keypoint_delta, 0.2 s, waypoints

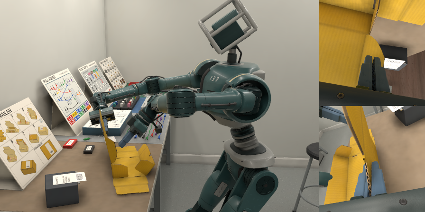R -243 510 1504, 25 48 -84, -96 20 -17, 2. L -148 501 1316, -65 75 -12, 17 -1 -99, 2. Base. Camera 656, 0 25 97, 100 0 0

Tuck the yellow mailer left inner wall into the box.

R500506497500507504508506505 L485503485502500493500500501 B500500500
